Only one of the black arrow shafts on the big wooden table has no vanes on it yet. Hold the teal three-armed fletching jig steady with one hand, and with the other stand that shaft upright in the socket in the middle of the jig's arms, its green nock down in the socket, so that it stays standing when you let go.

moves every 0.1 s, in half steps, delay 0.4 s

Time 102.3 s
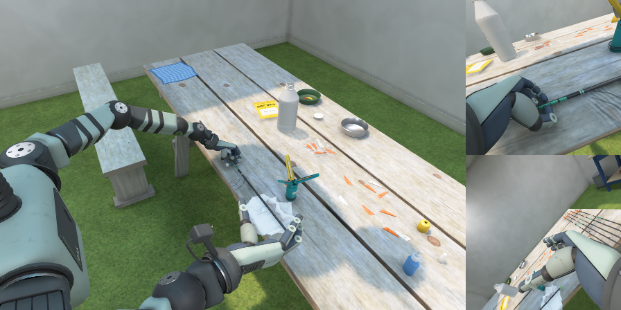C540 R509609336521499598595526480081t513490603i518589604m503590605r489590602e458622233 L492708477532582453418500443010t514480590i516451592m505463558r492465551e400634456

L497498499t501497500
L497494499
L497490499499504498500t500498500
L499486498499506498500
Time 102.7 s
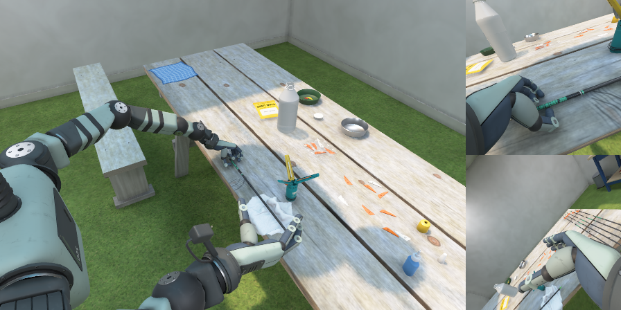C540 R509609336521499598595526480081t513490603i518589604m503590605r489590602e458622233 L492708477532582453418500443016t514482591i514442591m505463562r492467555e400634456

L498486496500512500500r500500499
L497488493500518500500r500500498
L497494493500514500500
hold
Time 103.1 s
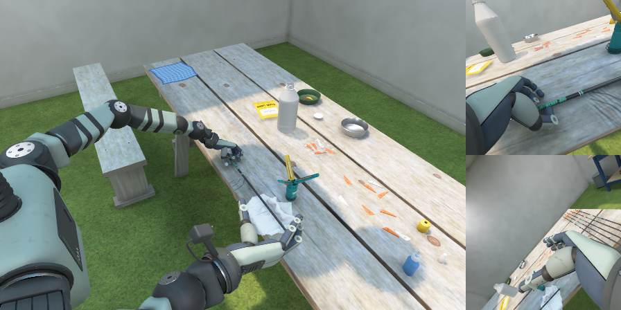C540 R509609336521499598595526480081t513490603i518589604m503590605r489590602e458622233 L492706477532582452416500445014t514480591i514442591m505463562r492466557e400633457

hold
hold
hold
L497506499
